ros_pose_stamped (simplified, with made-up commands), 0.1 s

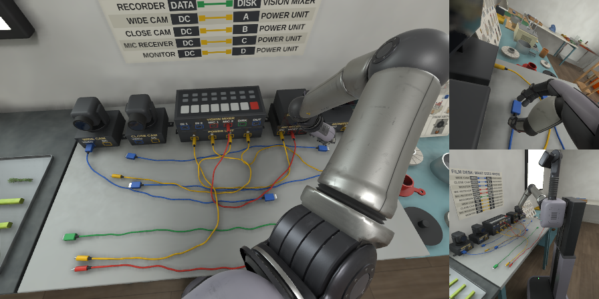R 282 -563 56, 17 -30 -94, -86 -50 0, 29, tips 12 19 104, 20 60 105, 5 61 106, -8 34 55. Base. Head -34 56. Camera 109 -43 626, 46 -31 -83, -56 -83 0
pose: {position: {x: 0.2818, y: -0.5632, z: 0.0564}, orientation: {x: 0.854, y: -0.491, z: 0.150, w: 0.087}}
gripper: {position: 0.0288}
thumb: {thumb_x: 0.0122, thumb_y: 0.0187, thumb_z: 0.1041}
index: {index_x: 0.0201, index_y: 0.0597, index_z: 0.1052}
middle: {middle_x: 0.0051, middle_y: 0.0605, middle_z: 0.1056}
ring: {ring_x: -0.0083, ring_y: 0.0338, ring_z: 0.0552}
base: {forward: 0.0000, left: 0.0000, turn_left: 0.000}
head: {pan: -0.596, tilt: 0.977}

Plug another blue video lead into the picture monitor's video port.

pose: {position: {x: 0.2899, y: -0.5719, z: 0.0436}, orientation: {x: 0.854, y: -0.491, z: 0.150, w: 0.086}}
gripper: {position: 0.0287}
thumb: {thumb_x: 0.0123, thumb_y: 0.0188, thumb_z: 0.1041}
index: {index_x: 0.0201, index_y: 0.0602, index_z: 0.1052}
middle: {middle_x: 0.0048, middle_y: 0.0613, middle_z: 0.1056}
ring: {ring_x: -0.0083, ring_y: 0.0339, ring_z: 0.0547}
base: {forward: 0.0000, left: 0.0001, turn_left: 0.000}
